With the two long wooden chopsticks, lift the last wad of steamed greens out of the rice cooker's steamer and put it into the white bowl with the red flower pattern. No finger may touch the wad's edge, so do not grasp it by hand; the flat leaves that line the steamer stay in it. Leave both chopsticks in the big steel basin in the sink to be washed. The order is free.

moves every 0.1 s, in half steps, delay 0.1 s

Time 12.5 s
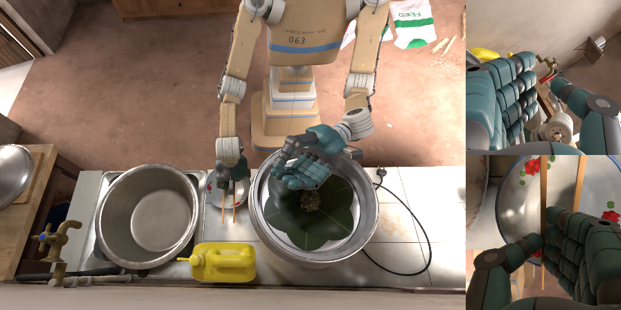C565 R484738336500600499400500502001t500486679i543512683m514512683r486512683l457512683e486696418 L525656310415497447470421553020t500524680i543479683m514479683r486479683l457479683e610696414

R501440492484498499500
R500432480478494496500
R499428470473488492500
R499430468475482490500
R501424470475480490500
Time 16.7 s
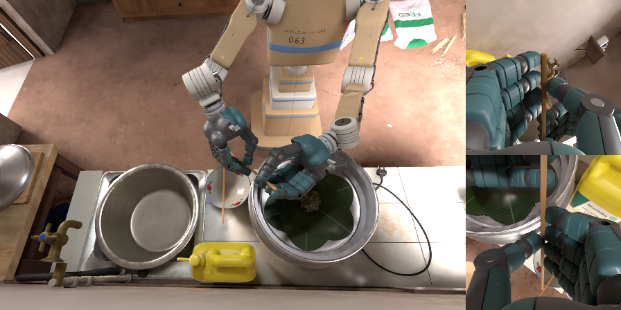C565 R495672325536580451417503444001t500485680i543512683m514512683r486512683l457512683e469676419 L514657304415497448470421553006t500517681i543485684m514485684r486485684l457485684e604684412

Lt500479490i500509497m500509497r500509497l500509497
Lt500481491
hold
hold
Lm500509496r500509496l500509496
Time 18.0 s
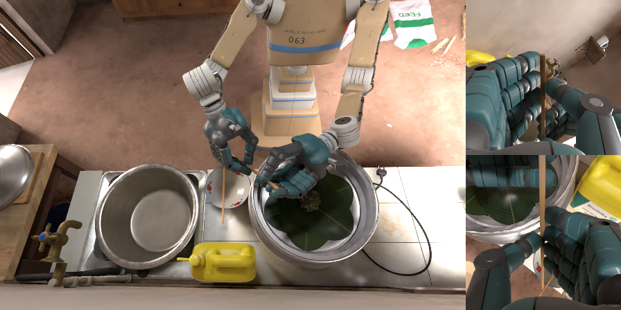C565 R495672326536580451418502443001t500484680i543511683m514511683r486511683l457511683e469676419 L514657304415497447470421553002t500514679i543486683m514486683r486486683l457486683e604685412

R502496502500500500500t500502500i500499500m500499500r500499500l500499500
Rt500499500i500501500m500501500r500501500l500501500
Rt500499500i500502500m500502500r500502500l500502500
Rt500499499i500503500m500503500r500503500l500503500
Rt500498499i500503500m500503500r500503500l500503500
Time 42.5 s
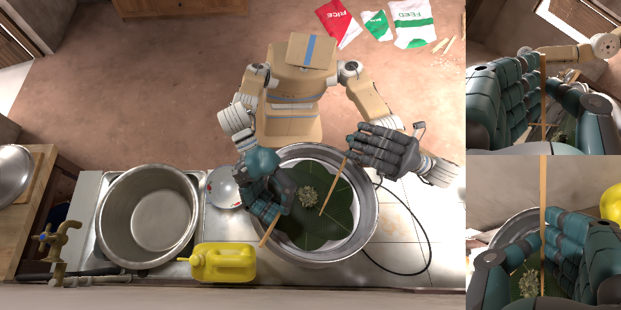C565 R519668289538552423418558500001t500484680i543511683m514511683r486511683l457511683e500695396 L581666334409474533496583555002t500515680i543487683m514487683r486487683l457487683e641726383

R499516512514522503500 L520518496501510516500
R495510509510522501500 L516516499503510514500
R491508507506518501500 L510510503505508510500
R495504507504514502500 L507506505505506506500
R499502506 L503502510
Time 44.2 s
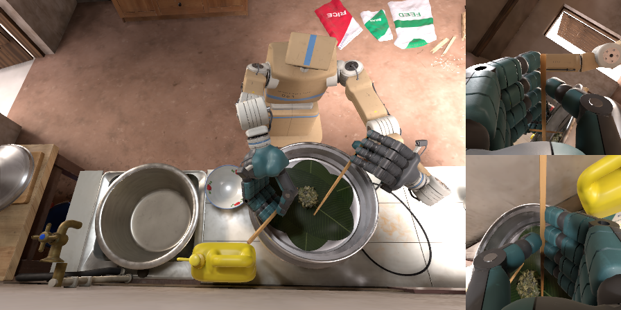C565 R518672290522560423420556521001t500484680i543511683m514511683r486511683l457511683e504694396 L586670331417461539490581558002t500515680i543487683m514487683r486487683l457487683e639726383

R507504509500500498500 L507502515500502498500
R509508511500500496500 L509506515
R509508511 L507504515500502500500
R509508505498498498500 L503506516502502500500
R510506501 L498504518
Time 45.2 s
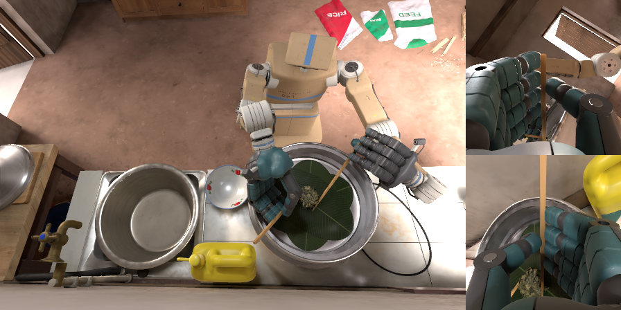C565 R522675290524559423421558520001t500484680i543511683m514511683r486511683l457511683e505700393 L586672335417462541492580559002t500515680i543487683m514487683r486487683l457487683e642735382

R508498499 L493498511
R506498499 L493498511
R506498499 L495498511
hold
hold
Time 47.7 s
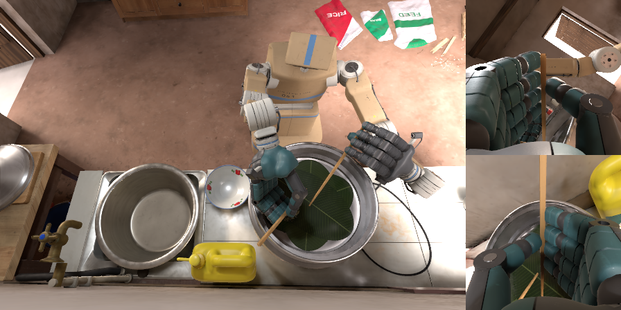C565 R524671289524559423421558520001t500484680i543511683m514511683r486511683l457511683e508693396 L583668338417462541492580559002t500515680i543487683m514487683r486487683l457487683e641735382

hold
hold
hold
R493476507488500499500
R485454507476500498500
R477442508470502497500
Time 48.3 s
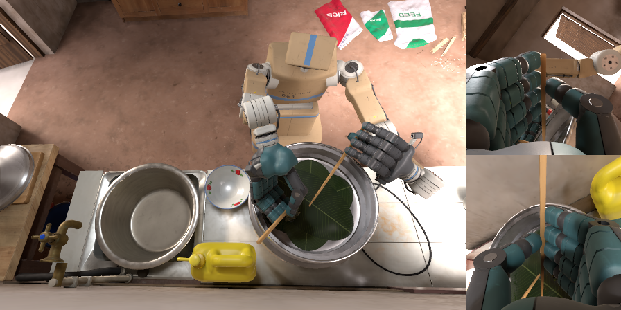C565 R522666289524552418421560515001t500484680i543511683m514511683r486511683l457511683e505697394 L583668338417462541492580559002t500515680i543487683m514487683r486487683l457487683e641735382

R477436508465500495500
R478434504463500495500 L501496506
R478438500464500497500
R478440496462500497500
R478440496461500495500
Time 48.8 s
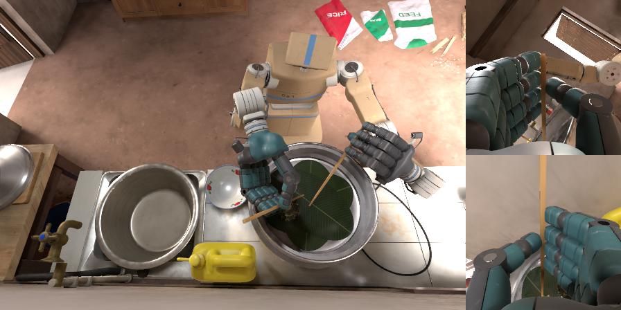C565 R516649289524521405423564495001t500484680i543511683m514511683r486511683l457511683e497707391 L583668338417462541492580559002t500515680i543487683m514487683r486487683l457487683e641735382

R477438494463502495500
R477438494463502495500 Lt500485494i500505499
R480438496461500495500
R477440494461500495500 L501498506
R477440492462502497500
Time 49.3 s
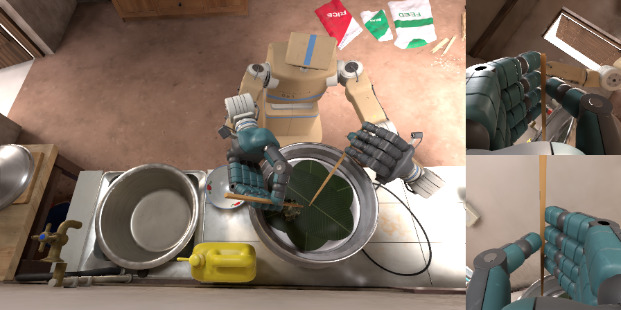C565 R509632286523487404425561473001t500484680i543511683m514511683r486511683l457511683e491713390 L583668338417462541492580559002t500515680i543487683m514487683r486487683l457487683e641735382

R479440492462502497500
R479440494463500495500
R482446496467500495500
R488468499480502498500
R498488502492502499500
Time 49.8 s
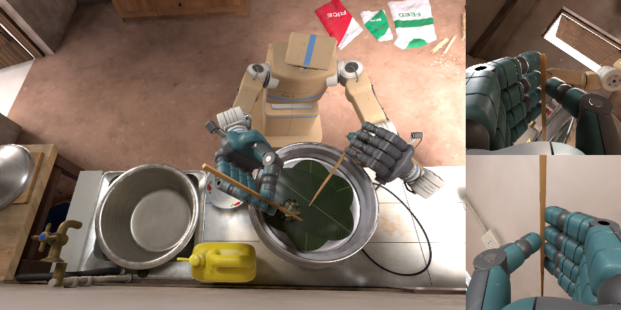C565 R504618284522459411427553457001t500484680i543511683m514511683r486511683l457511683e490713391 L583668338417462541492580559002t500515680i543487683m514487683r486487683l457487683e641735382

hold
hold
hold
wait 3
R505496506
hold
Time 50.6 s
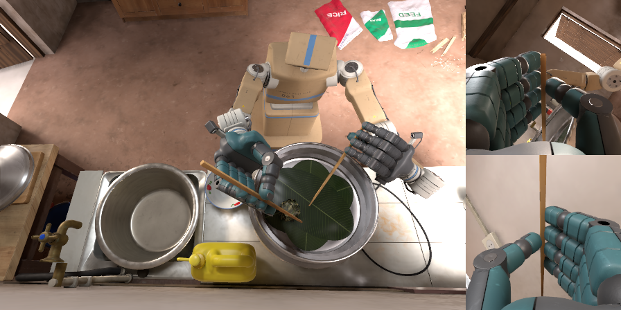C565 R504618284521458412427553457001t500484680i543511683m514511683r486511683l457511683e491713390 L583668338417462541492580559002t500515680i543487683m514487683r486487683l457487683e641735382

hold
hold
R493474515488502497500
R483446530475504492500
R474426547465506487500
R470414563456508484500
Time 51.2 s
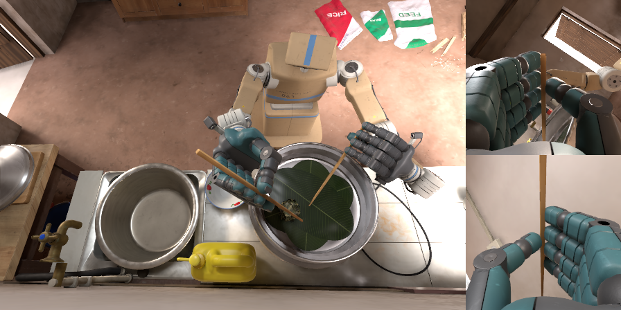C565 R501611288518447417428550452001t500484680i543511683m514511683r486511683l457511683e490713390 L583668338417462541492580559002t500515680i543487683m514487683r486487683l457487683e641735382

R467414581448508485500
R468418591446506485500
R473440581457506486500
R484462566467504491500
R489474557473502492500
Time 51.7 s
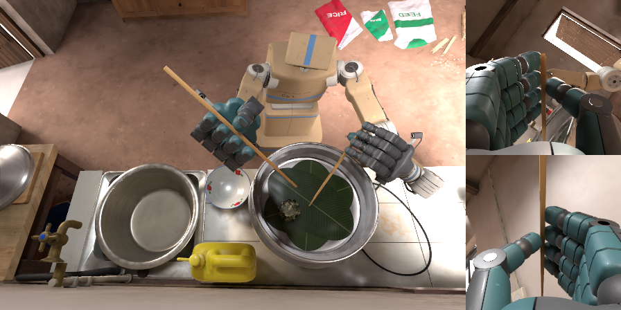C565 R492590308505416447430535438001t500484680i543511683m514511683r486511683l457511683e490714390 L583668338417462541492580559002t500515680i543487683m514487683r486487683l457487683e641735382

R485476554475504490500
R483474560473504490500
R479472578467506487500
R472472595458502484500
R462484586460486478500
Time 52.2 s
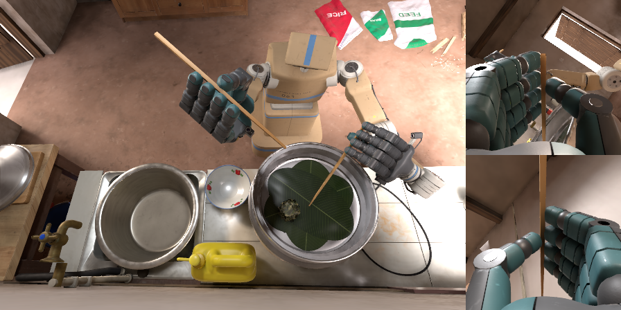C565 R486583325495404472431523432001t500484680i543511683m514511683r486511683l457511683e490714390 L583668338417462541492580559002t500515680i543487683m514487683r486487683l457487683e641735382

R456498564467468473500
R449510535475452468500
R445518513481442468500
R447524493487434467500
R448528479489428467500
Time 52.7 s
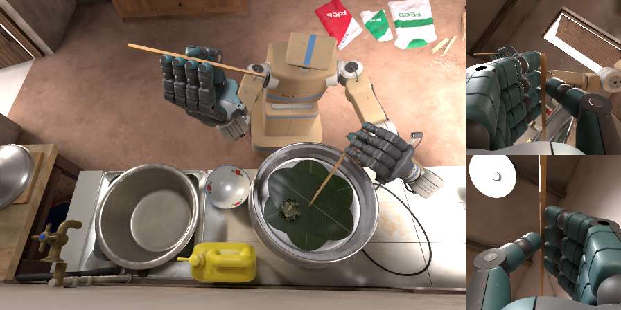C565 R471585335474404490470518406001t500484680i543511683m514511683r486511683l457511683e489716390 L583668338417462541492580559002t500515680i543487683m514487683r486487683l457487683e641735382

R455530468491426467500
R460532461491426467500
R468534457491426465500
R474534454491426465500
R480536452491428465500
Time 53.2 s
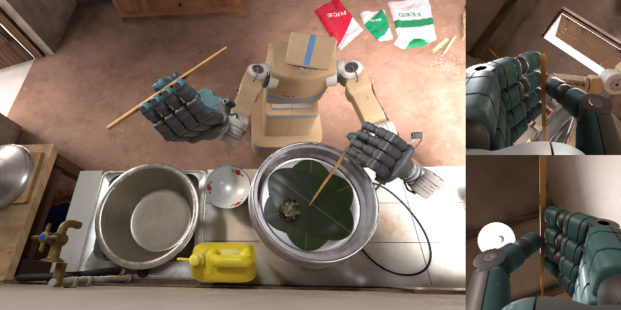C565 R459595324457414474543506410001t500484680i543511683m514511683r486511683l457511683e488719390 L583668338417462541492580559002t500515680i543487683m514487683r486487683l457487683e641735382

R484538451491428463500
R491538451490430461500
R497538450490430461500
R506538451490430459500
R508538451490432459500
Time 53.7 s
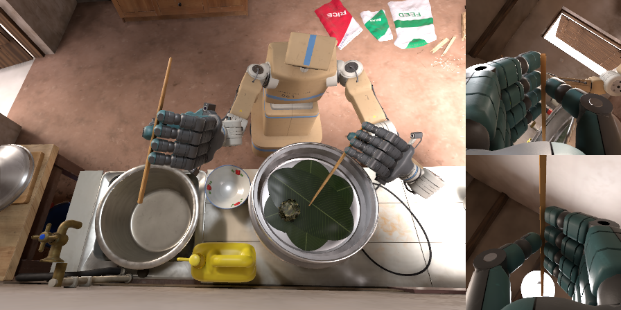C565 R456606308454426451587474458001t500484680i543511683m514511683r486511683l457511683e486722389 L583668338417462541492580559002t500515680i543487683m514487683r486487683l457487683e641735382

R514536455490436459500
R516532460493442463500
R514516479496464478500
R506502497499488492500
hold
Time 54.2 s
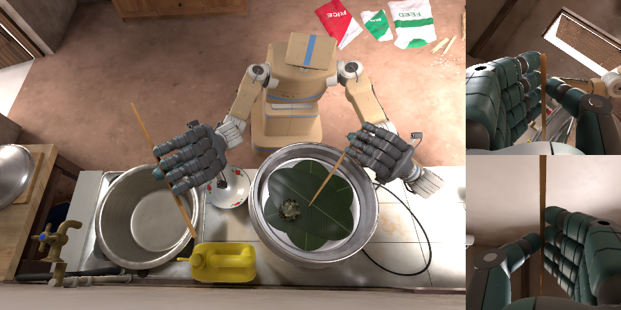C565 R459615297460435435583445504001t500484680i543511683m514511683r486511683l457511683e485724389 L583668338417462541492580559002t500515680i543487683m514487683r486487683l457487683e641735382

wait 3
R501496506
hold
R501494506
hold
hold
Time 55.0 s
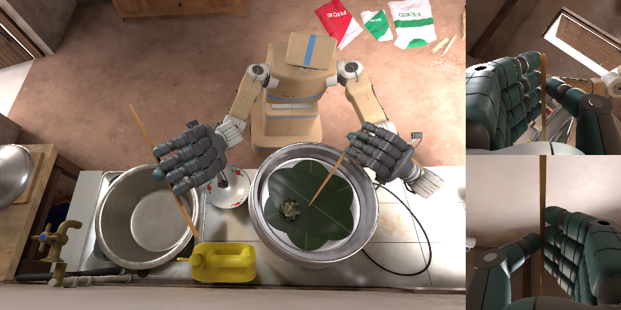C565 R458615297460436435583445503001t500484680i543511683m514511683r486511683l457511683e485723390 L583668338417462541492580559002t500515680i543487683m514487683r486487683l457487683e641735382

Li500504499
R504500500499492494500 L504496504500500502500
R507504489498478482500 L506496501502502502500
R508508479497464470500 L508494499504502504500
R514512473495454462500 L510492499506502503500
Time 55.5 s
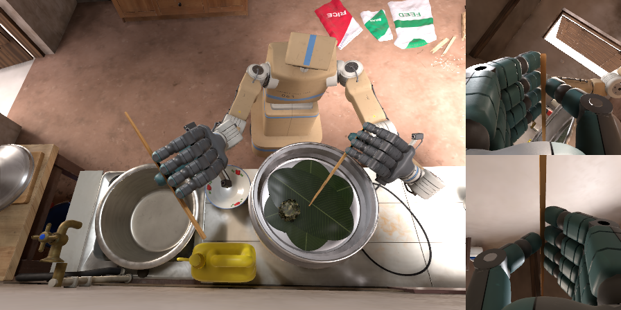C565 R460617293463440429574435516001t500484680i543511683m514511683r486511683l457511683e485722390 L583668337418460541492579561002t500515680i543487683m514487683r486487683l457487683e641735382

R518514472496450458500 L512494497506502503500
R520514472498450454500 L514494497507502505500
R522512476498450454500 L512494499507502505500
R528514477500450454500 L512494499506502503500
R530514479502450452500 L512494497506502503500
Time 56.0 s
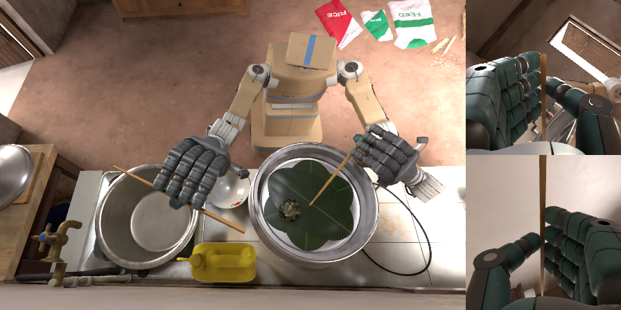C565 R465622284476451416525413543001t500484680i543511683m514511683r486511683l457511683e484719391 L586667334420454540490575566002t500515680i543487683m514487683r486487683l457487683e641734382

R534512481504450451500 L512494497505502506500
R537514485506452451500 L512496499505502506500
R539514488508452451500 L512498499506502503500
R543516490510452451500 L512500499506502503500
R548514496512452453500 L512498499507502505500
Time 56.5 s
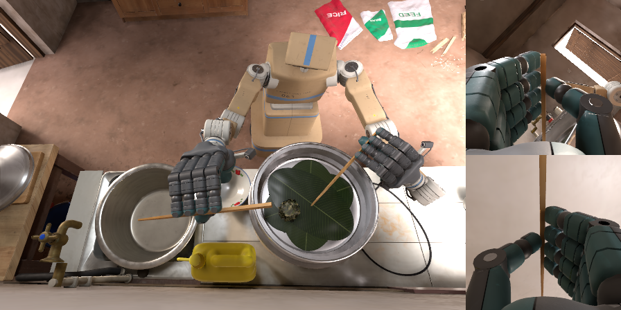C565 R476627279497463407462415536001t500484680i543511683m514511683r486511683l457511683e484716392 L589666332423449539489570570002t500515680i543487683m514487683r486487683l457487683e640733382

R554514501514452455500 L510500499507502505500
R557512505516452456500 L510500499506502503500
R561512510520450456500 L512500501506502503500
R564510518522450458500 L512500501507502505500
R569510526522450460500 L512502501507502505500
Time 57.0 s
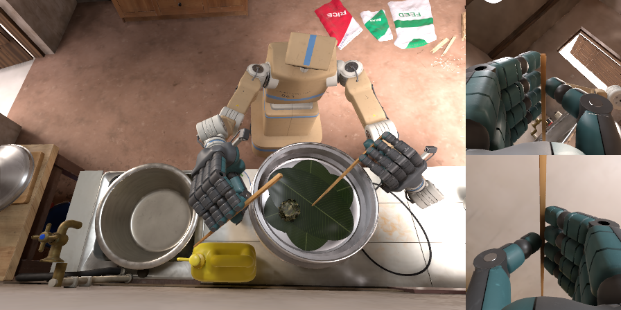C565 R492631280527473407421439495001t500484680i543511683m514511683r486511683l457511683e483713393 L592666329426444537488565575002t500515680i543487683m514487683r486487683l457487683e640734382

R571510534525448462500 L510502501506502503500
R574508543527446465500 L510502501506502503500
R575504555527446469500 L512502501507502505500
R572512558528448475500 L510504501507500505500
R567530554527454486500 L508502503504500504500
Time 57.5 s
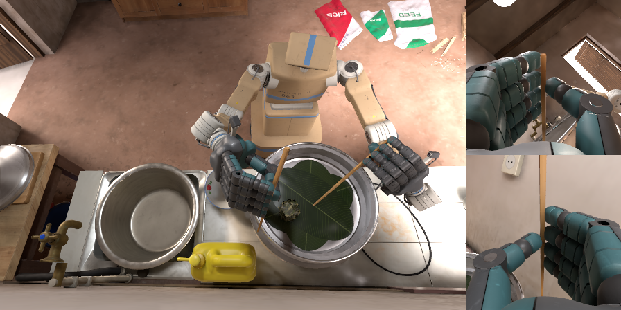C565 R512635291562481424422474443001t500484680i543511683m514511683r486511683l457511683e482711394 L595668327429438535486560579002t500515680i543487683m514487683r486487683l457487683e641736382

R558554537524468498500 L506502503502502502500
R541574510519486510500
R528578495513496515500
R519566492509498515500
R516548495507500513500 L501496512
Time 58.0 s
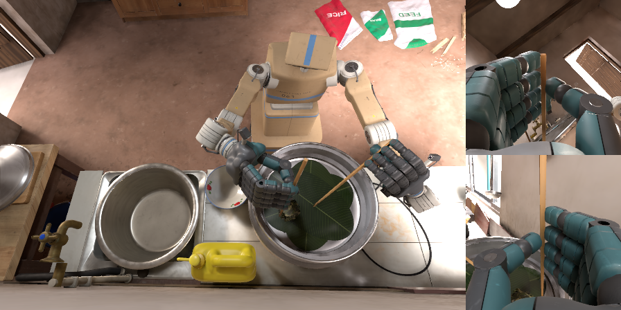C565 R523654294573497431432481429001t500484680i543511683m514511683r486511683l457511683e481719392 L596668325430438535487559580002t500515680i543487683m514487683r486487683l457487683e640734382

R514534499505500510500
R510524501505500506500
R504510502502500504500
hold
hold
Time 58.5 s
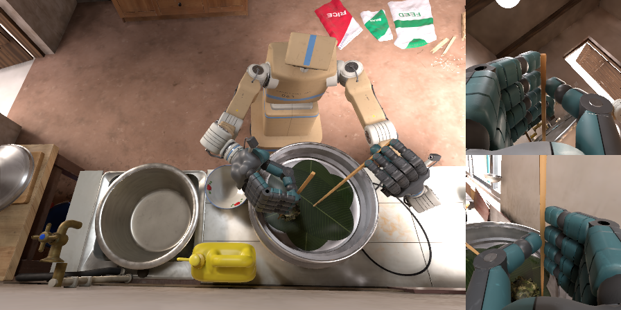C565 R525659293573503431433480428001t500484680i543511683m514511683r486511683l457511683e482721391 L596668326430438535487559579002t500515680i543487683m514487683r486487683l457487683e640734382

hold
hold
Rt500515494i500491496m500491496r500491496l500491496 Lt500484493i500503500
L501500512
hold
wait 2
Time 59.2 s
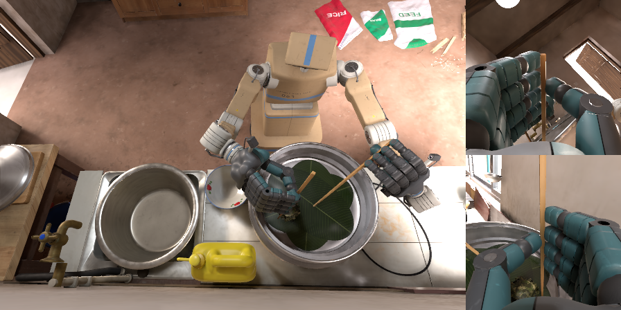C565 R525659293573503431433480428001t500484680i543511683m514511683r486511683l457511683e482721391 L596668326430438535487559580002t500515680i543487683m514487683r486487683l457487683e640735382

R509496511
R518496516
R522498518
R522498518
R520496518
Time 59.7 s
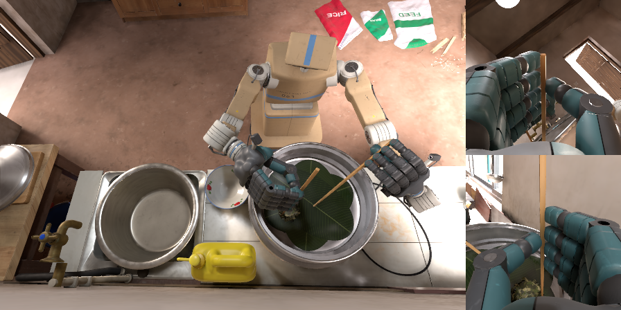C565 R528660295572503431433480429001t500484680i543511683m514511683r486511683l457511683e482724391 L596668326430438535487559579002t500515680i543487683m514487683r486487683l457487683e640735382

R520496520
R522496520
R520496518
R520496516
R518498516
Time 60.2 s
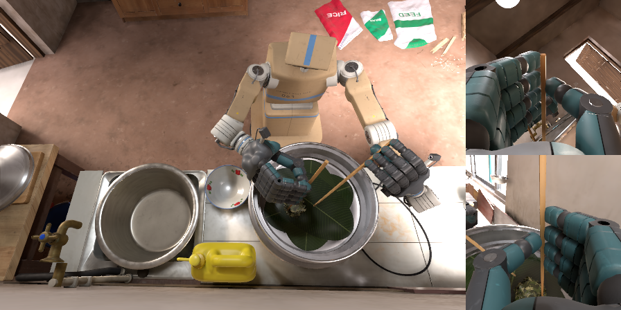C565 R533659300572503431433480429001t500484680i543511683m514511683r486511683l457511683e482727390 L596668326430438535487559579002t500515680i543487683m514487683r486487683l457487683e640735382

R511496511
R505496506
hold
hold
R503496492
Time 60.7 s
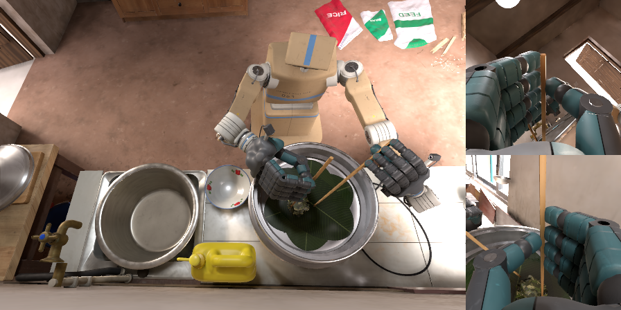C565 R535660301572503431433480429001t500484680i543511683m514511683r486511683l457511683e482727390 L596668326430438535487559579002t500515680i543487683m514487683r486487683l457487683e640735382

R507496483
R513496491
R514496503
R517496514
R518498520
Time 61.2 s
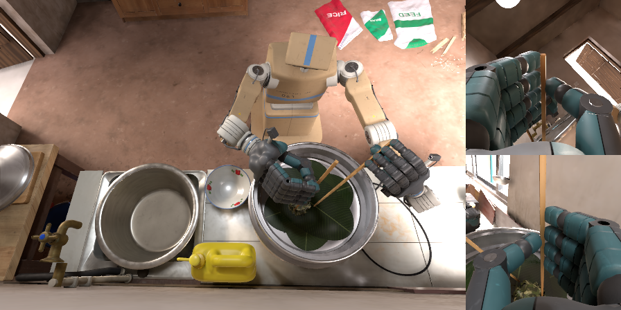C565 R538659299573503431433480428001t500484680i543511683m514511683r486511683l457511683e485727389 L596668326430438535487559580002t500515680i543487683m514487683r486487683l457487683e640735382

R518498522
R518496522
R520494522
R518496520
R518496520
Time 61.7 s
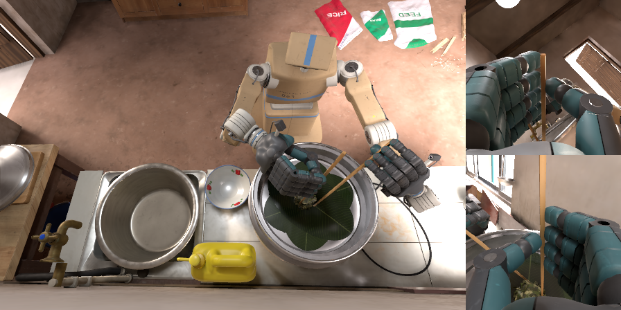C565 R543659305572503431433480429001t500484680i543511683m514511683r486511683l457511683e486729388 L596668326430438535487559579002t500515680i543487683m514487683r486487683l457487683e640735382

R516496519500498500500
R512496517499494506500
R508494517497490512500
R508492521496486518500
R511492527494484525500
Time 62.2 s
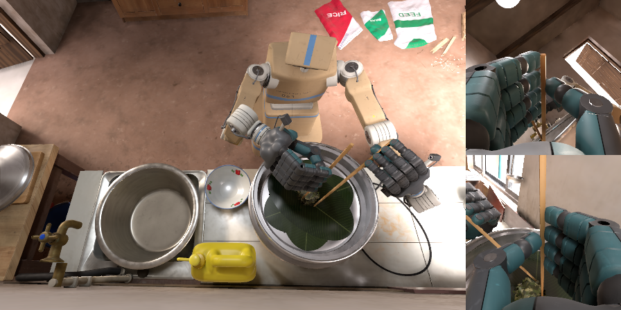C565 R546659309576508436440473425001t500484680i543511683m514511683r486511683l457511683e487726388 L596668326430438535487559579002t500515680i543487683m514487683r486487683l457487683e640735382

R513494529492484527500
R515498531492484527500
R515502531495482529500
R515504531495482529500
R517506533493482529500
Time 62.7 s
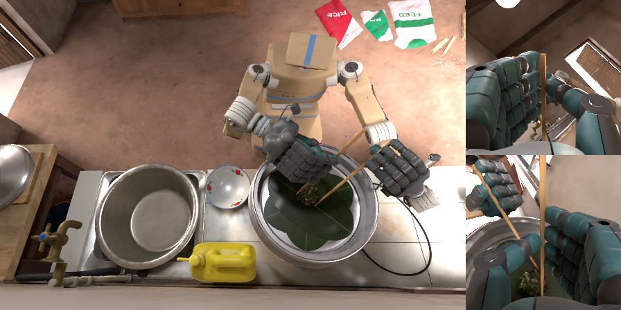C565 R550660317582525448463455419001t500484680i543511683m514511683r486511683l457511683e491716389 L596668326430438535487559580002t500515680i543487683m514487683r486487683l457487683e640735382

R517510533492482527500
R517512533494482527500
R519514532495484529500
R519516534493484529500
R519518534492482527500
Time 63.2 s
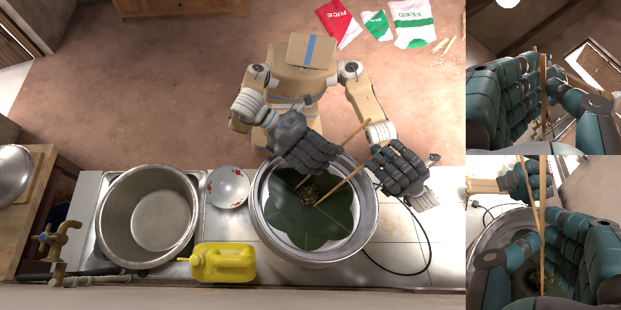C565 R555665326580544459490443419001t500484680i543511683m514511683r486511683l457511683e497709390 L596668326430438535487559579002t500515680i543487683m514487683r486487683l457487683e640735382

R515518531494484525500
R514516527496488520500
R510512521497490516500
R508508517497492512500
R503504512499496508500
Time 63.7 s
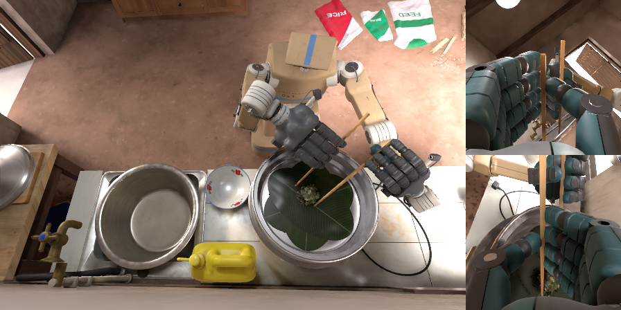C565 R559670332576556466510439421001t500484680i543511683m514511683r486511683l457511683e502706391 L596668326430438535487559579002t500515680i543487683m514487683r486487683l457487683e640735382

hold
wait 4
R498496502
hold
hold
hold
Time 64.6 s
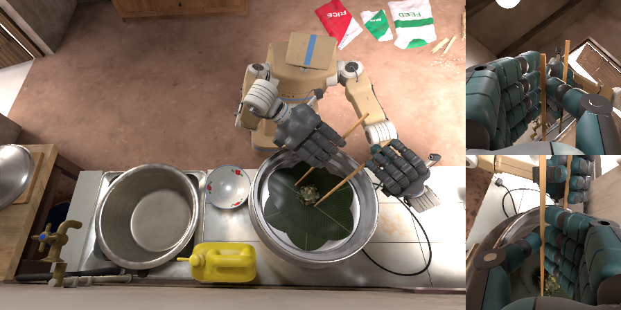C565 R559670332575557467511440421001t500484680i543511683m514511683r486511683l457511683e502705391 L596668326430438535487559579002t500515680i543487683m514487683r486487683l457487683e640735382

R500508496 L489496509502498498500
R499518490502498498500 L479494508504498496500
R499522488 L476496506504498496500
R499518490 L480496506504498496500
R503508494 L487496511
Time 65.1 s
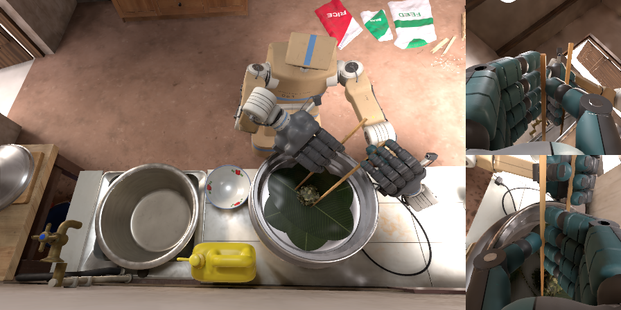C565 R559675329576557468512440421001t500484680i543511683m514511683r486511683l457511683e501709390 L592668325428439532488558581002t500515680i543487683m514487683r486487683l457487683e640737382

R506500495 L491496515
R506496497 L493498515
R504498498 L495498514
R502498498 L497498510
hold
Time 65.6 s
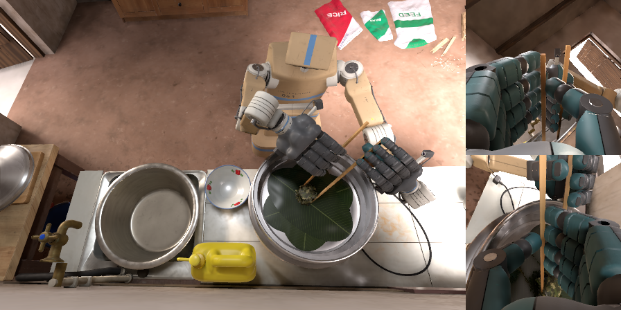C565 R560676327576557468512440421001t500484680i543511683m514511683r486511683l457511683e503708390 L590668327427439532487557581002t500515680i543487683m514487683r486487683l457487683e640741382

R500496504
hold
hold
hold
L499496506
hold
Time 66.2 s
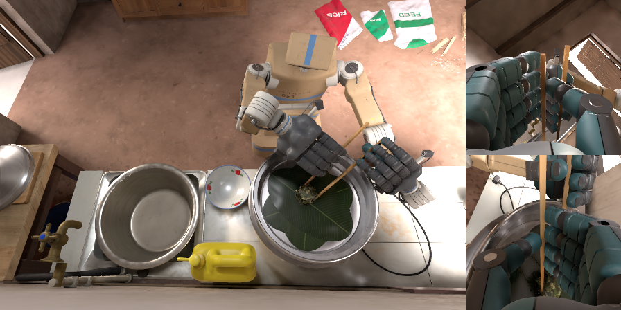C565 R560676327576557468512440421001t500484680i543511683m514511683r486511683l457511683e503708390 L590668327427439532488557581002t500515680i543487683m514487683r486487683l457487683e640740382

L499496506
hold
hold
R494498501 L494498503
R492496497 L490498501
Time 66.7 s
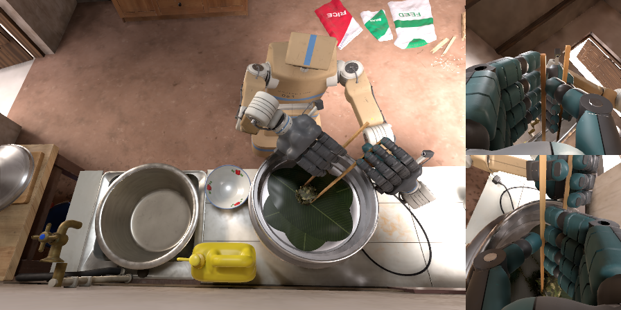C565 R560676327576557468512440421001t500484680i543511683m514511683r486511683l457511683e503708390 L590667326427439532488557581002t500515680i543487683m514487683r486487683l457487683e640739382

R494496497 L490496505
hold
R502498502 L499498510
R502496502 L497498510
hold
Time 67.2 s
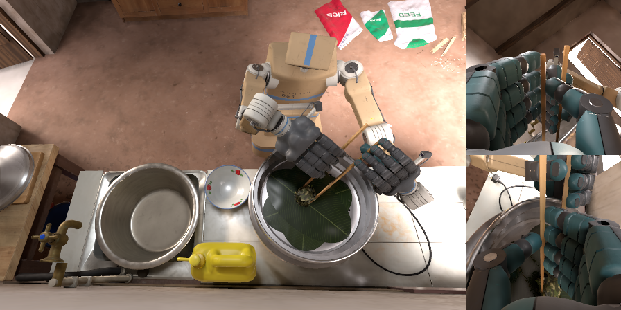C565 R559676325576557468512440421001t500484680i543511683m514511683r486511683l457511683e503707390 L588667326427439532487558581002t500515680i543487683m514487683r486487683l457487683e639739382

R500496504500500500500
hold
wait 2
R500498502
L499496510
R502498502
